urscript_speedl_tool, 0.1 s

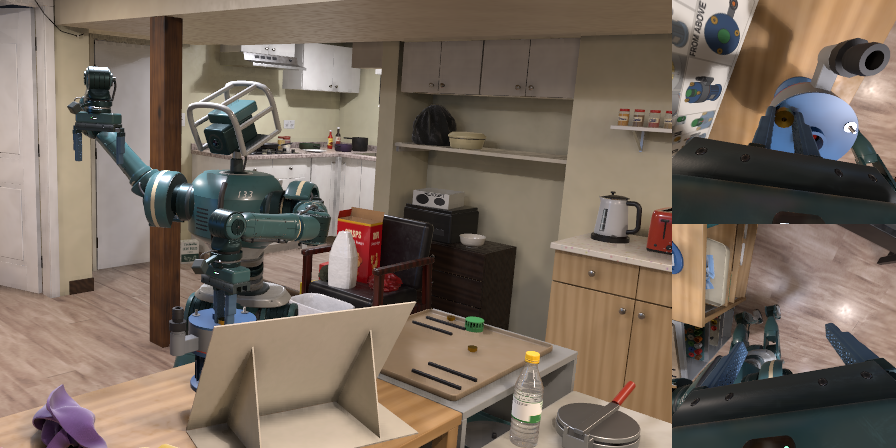R -626 185 1813, 0 100 0, -98 0 20, 110. L -217 477 1397, -1 100 0, -73 0 68, 24. Base. Camera 652, 1 18 98, 100 -5 0

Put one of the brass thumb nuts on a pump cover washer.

speedl(in_tool([0.000, 0.000, 0.000, 0.00, 0.00, 0.00]), a=5) # right
rq_move(0) # right
speedl(in_tool([0.000, 0.000, 0.000, -0.02, 0.03, 0.68]), a=5) # left
rq_move(212) # left
set_base([0.000, 0.000, 0.00])
